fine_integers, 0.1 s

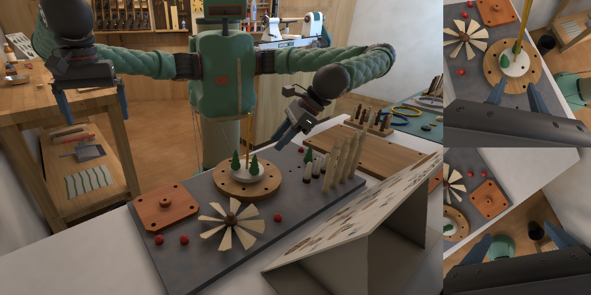R 817 -490 1071, 0 0 -100, 0 -100 0, 110. L 823 -33 945, -13 -56 -82, -97 23 0, 44. Camera 1395 -320 1287, -85 18 -50, 22 98 -2
81659,-48951,107093,31411,-12,-32,11000,82342,-3319,94513,16253,-20507,5084,4352

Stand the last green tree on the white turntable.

81541,-48990,107178,31422,-2,-28,11000,80523,2282,93269,18218,-19132,5691,4352
